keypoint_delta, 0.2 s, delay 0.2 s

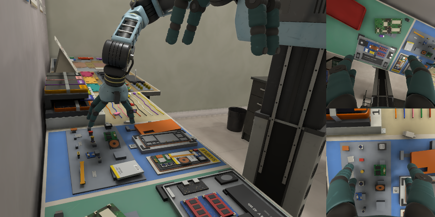R -147 282 695, -12 96 26, 92 1 40, 112, tips 19 -66 131, 19 66 131, -19 66 131, -19 -66 131. L 73 6 321, 0 100 0, -70 0 71, 112, tips 19 66 131, 19 -66 131, -19 -66 131, -19 66 131. Base. Camera 356, 2 32 95, 100 -7 0

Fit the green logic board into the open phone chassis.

R500532499529500513471499488t500519500i500482500m500482500r500518500 L500500500500500500500500500 B500500500
